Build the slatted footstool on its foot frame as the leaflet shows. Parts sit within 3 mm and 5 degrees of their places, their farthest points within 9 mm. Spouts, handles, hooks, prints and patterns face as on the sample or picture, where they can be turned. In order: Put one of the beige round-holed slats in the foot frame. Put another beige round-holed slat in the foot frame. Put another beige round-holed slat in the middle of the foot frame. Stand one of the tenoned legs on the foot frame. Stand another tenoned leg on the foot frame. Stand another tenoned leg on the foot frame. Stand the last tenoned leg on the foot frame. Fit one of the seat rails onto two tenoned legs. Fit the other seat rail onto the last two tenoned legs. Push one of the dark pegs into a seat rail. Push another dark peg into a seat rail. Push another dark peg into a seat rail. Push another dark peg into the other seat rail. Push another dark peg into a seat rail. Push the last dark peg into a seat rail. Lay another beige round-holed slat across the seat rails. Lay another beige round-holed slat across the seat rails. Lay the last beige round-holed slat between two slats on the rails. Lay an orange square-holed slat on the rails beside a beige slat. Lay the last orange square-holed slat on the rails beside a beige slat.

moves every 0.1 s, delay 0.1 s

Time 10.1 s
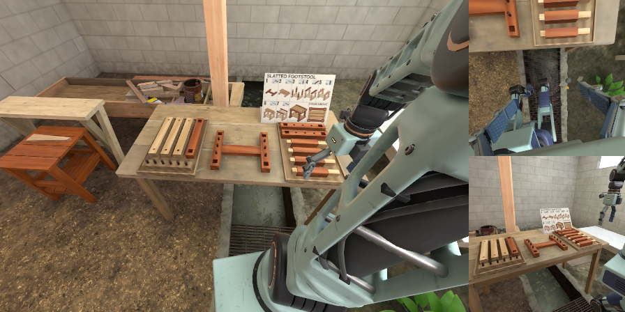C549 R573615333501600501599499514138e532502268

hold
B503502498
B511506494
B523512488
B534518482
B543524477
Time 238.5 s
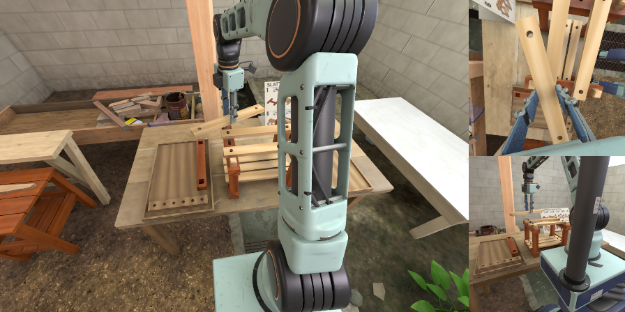C549 R498604396500600501548501412043e523516313

R546502486500518500500
R544508485500517499500
R542512484500515499500
R531517487500509500500
R518518492500504500500
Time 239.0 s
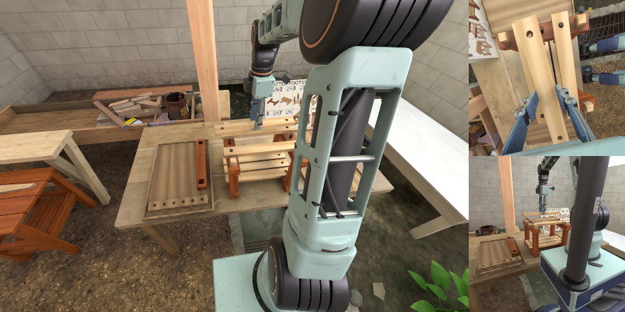C549 R523607388500600501518501402043e530511304

R508516497
R502512499
R500506499
hold
hold
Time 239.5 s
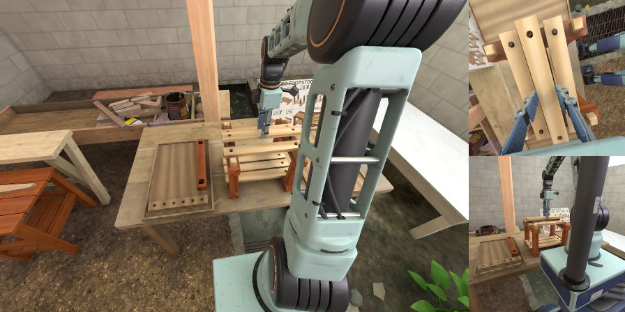C549 R528615386500600501514501401043e531511304

hold
hold
R500505500
R500511500499501499500
R500514500
R500513500
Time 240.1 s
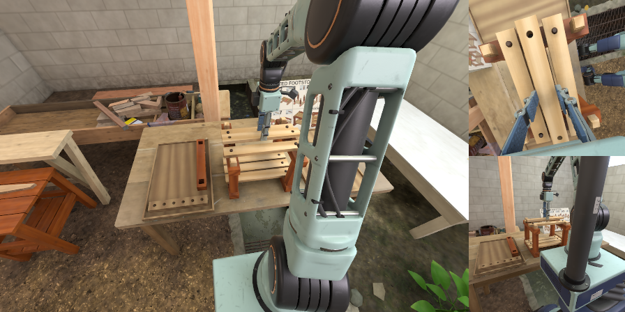C549 R528618386501600500513500401043e531511305

R500508499
hold
R500501500
R500500500500500500500
R500501500500500500510
R500500500500500500507
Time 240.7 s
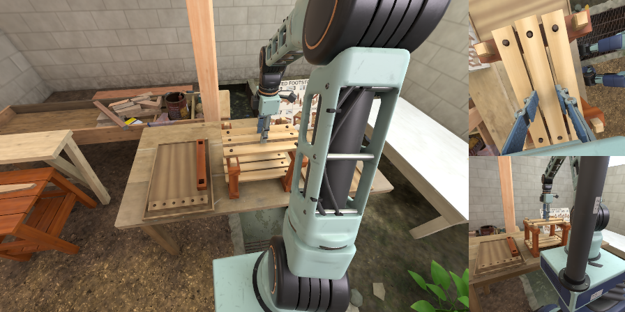C549 R528621386501600500513500401043e531512307

R500500500
hold
R500499500
R500494500
R498489500
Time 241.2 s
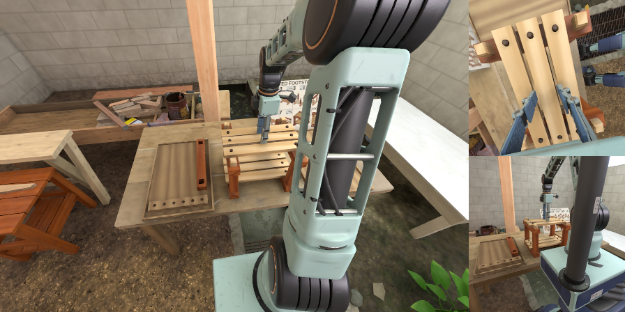C549 R528621386501600500513500401050e530512307

R487491498
R473496496500500500466e496498497
R459499494
R451500493
R457500493
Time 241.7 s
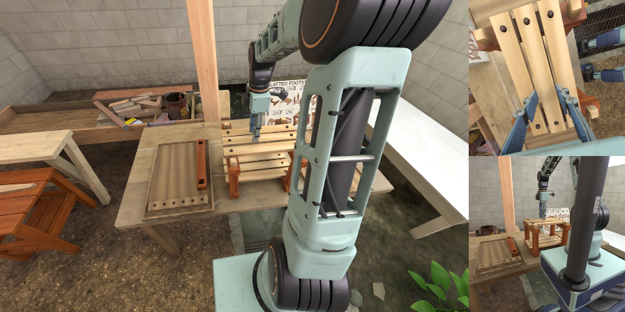C549 R517617384501600500513500401040e528511305

R470500495
R485500498
R495501499
R500507500
R501512500
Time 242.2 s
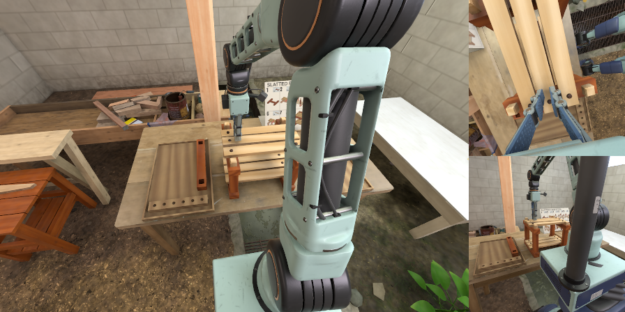C549 R503617382501600500513500401016e524511305

R501514500
R500513499
R500515499
R500515499
R500516499
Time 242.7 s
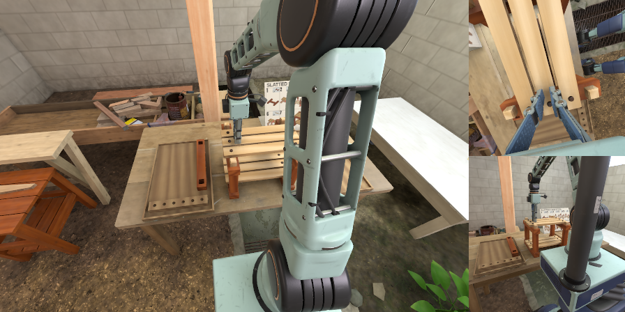C548 R502621383500600501513501401016e524512307

hold
hold
R500509499
R500501500
R497491501499498500500
R493480503500496500500
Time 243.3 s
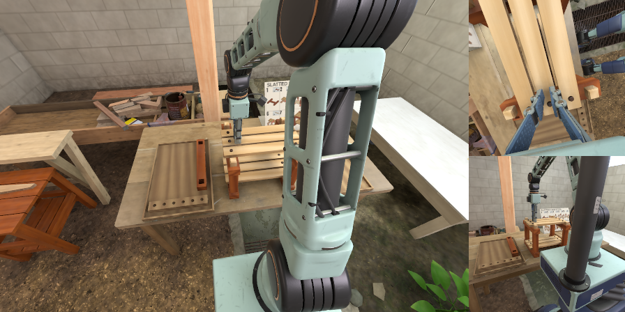C549 R503621382500600500513500401016e524512306

R485475505500491500500
R476477508500485500537
R472486510500483500500
R471493510500482500500
R471500509500482500500
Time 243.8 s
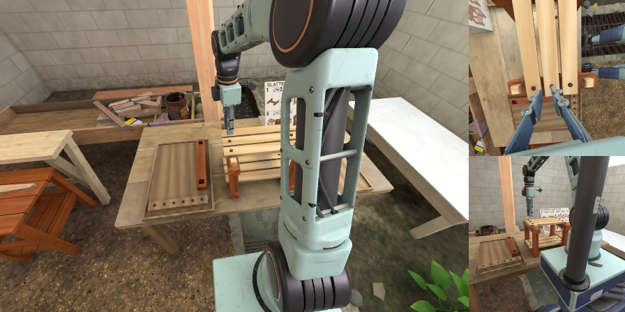C549 R493610386500600500533500406028e522513307

R472506509500482500500
R473512509500482500500
R474515509501482500500
R476519508501482501500
R478521508500482501500
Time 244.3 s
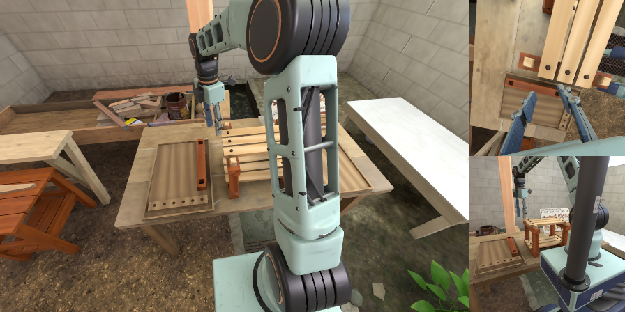C549 R478614390501600500563500422053e516519316

R480523508500482500500
R480525507500482500500e495516518
R483525505501483501500
R486527506501482501500
R486528505500482500500
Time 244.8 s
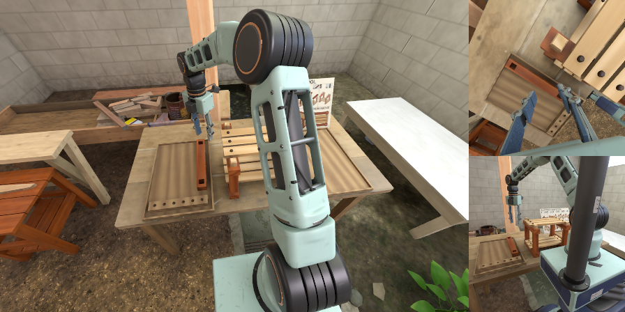C549 R467627395500600501585500448053e512527325

R486529504500482500500
R489529504500482501500
R490529504500482501500
R491530504501482501500
R492530503501483500500
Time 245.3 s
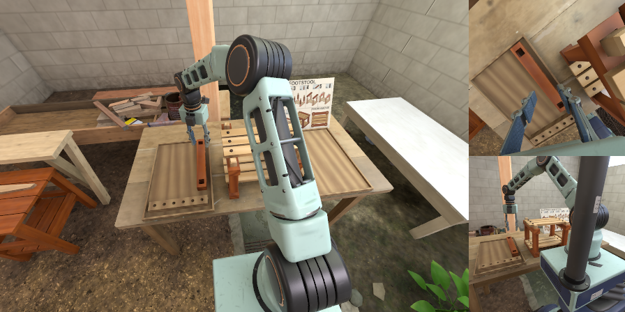C549 R460643397500600500598500480053e509537334

R494531503500482500500
R495531503500483500500
R496529501500488501500
R497526500501493501500
R499519501501497500500
